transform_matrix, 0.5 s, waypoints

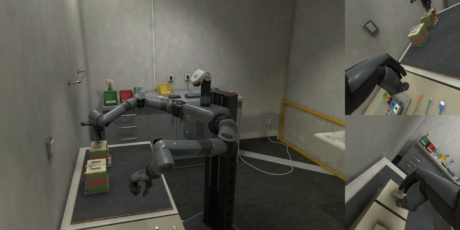R 585 -487 988, -4 3 -100, -41 -91 -1, 25, tips 16 26 124, 25 67 124, 6 67 125, -13 42 60. L 703 303 1030, 3 -11 -99, -50 86 -11, 18, tips 17 -29 123, 25 -64 125, 6 -64 125, -13 -40 67. Base. Camera 1179 1187 1681, -57 -77 -29, -80 59 -1
right matrix: 0.912 -0.409 -0.039 0.585 -0.408 -0.913 0.028 -0.487 -0.047 -0.010 -0.999 0.988; gripper: 0.025; thumb: 0.016 0.026 0.124; index: 0.025 0.067 0.124; middle: 0.006 0.067 0.125; ring: -0.013 0.042 0.060
left matrix: -0.863 -0.505 0.025 0.703 -0.504 0.856 -0.110 0.303 0.034 -0.108 -0.994 1.030; gripper: 0.018; thumb: 0.017 -0.029 0.123; index: 0.025 -0.064 0.125; middle: 0.006 -0.064 0.125; ring: -0.013 -0.040 0.067
base: 0.000 0.000 0.000

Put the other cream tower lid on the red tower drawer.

right matrix: 0.912 -0.409 -0.040 0.585 -0.408 -0.913 0.028 -0.487 -0.048 -0.009 -0.999 0.994; gripper: 0.029; thumb: 0.016 0.023 0.124; index: 0.026 0.069 0.124; middle: 0.006 0.069 0.125; ring: -0.013 0.040 0.067
left matrix: -0.863 -0.505 0.026 0.703 -0.505 0.856 -0.112 0.303 0.034 -0.110 -0.993 1.029; gripper: 0.019; middle: 0.006 -0.065 0.124
